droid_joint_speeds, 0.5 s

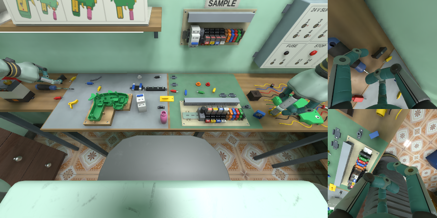R joints 123 81 -103 126 -121 129 0, 326 -399 150, 0 0 -100, -100 0 0, 30, tips 0 27 106, 18 11 146, -18 10 146. L joints 88 72 -94 62 -83 51 -40, 608 611 64, 67 -10 -73, 73 -10 68, 62, tips 0 -28 106, 39 -22 147, -39 -22 147. Torso joints 250. Base. Head 0 55. Camera 97 1 476, 58 0 -82, 0 -100 0

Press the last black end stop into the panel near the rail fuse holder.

[0.00, 0.00, 0.00, 0.00, 0.00, 0.00, 0.00, 0.79, 0.000, 0.000, 0.000, 0.000, 0.000, 0.000, 0.000, 0.000, 0.000, -0.01, -0.01, 0.00, -0.02, 0.01, 0.00, -0.01, 0.56, 0.000, 0.000, 0.000, 0.000, 0.000, 0.000, 0.000, 0.000, 0.000, 0.000, 0.000, 0.000, 0.000, 0.00, 0.00]
